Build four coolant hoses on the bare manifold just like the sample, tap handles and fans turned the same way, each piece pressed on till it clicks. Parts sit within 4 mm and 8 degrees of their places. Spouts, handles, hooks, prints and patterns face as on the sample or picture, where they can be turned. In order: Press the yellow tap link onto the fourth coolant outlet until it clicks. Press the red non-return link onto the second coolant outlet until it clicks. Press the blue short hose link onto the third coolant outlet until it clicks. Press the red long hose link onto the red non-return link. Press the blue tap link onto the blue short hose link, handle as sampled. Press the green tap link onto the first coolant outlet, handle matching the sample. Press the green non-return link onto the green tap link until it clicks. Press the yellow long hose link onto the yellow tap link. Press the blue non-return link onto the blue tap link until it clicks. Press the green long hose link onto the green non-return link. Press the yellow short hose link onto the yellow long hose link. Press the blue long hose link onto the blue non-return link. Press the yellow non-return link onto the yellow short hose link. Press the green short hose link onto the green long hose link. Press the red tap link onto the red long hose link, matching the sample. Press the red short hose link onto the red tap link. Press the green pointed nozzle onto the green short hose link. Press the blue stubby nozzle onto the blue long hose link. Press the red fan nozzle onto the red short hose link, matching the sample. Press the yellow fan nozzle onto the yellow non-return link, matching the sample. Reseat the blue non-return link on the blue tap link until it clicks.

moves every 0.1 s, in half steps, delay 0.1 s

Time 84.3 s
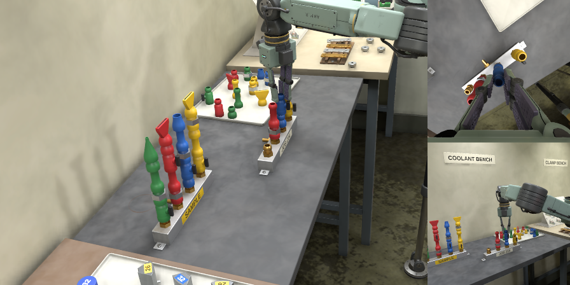C530 R528646558500600500587500548020e597591500

R500526500
R500526500
R500524500
R500530500
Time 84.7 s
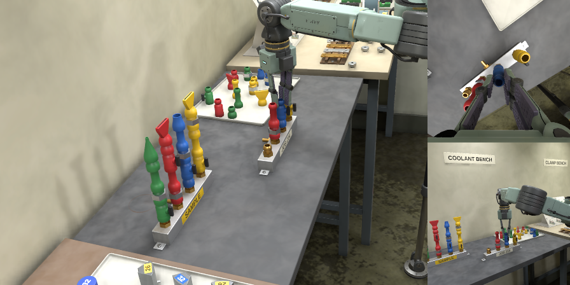C530 R528649558500600500587500549020e597593500

R500534500
R502536499
hold
R500532500501500498500
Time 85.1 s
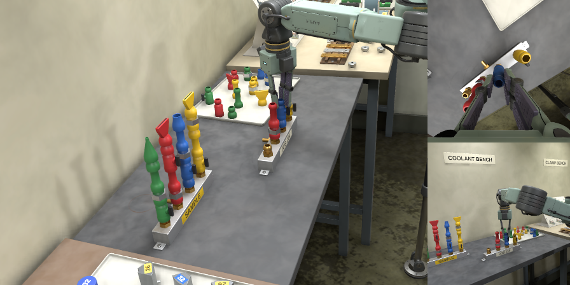C530 R528650558499600500587501549020e597593500

hold
hold
R500518500
R500508500
R500500500
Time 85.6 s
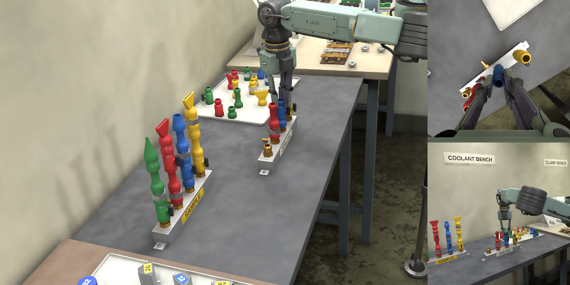C530 R528650558500600500587500549020e597593500

R502496501
hold
hold
R500496500502500499512
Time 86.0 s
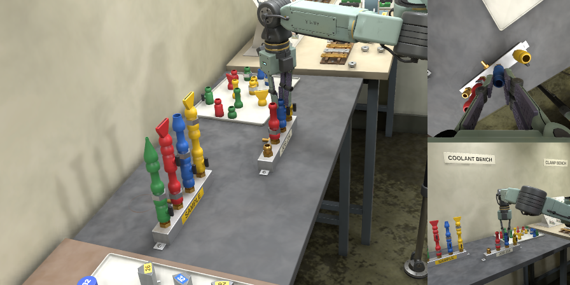C530 R528650558500600500587500549020e597593500

hold
R502496499
hold
hold
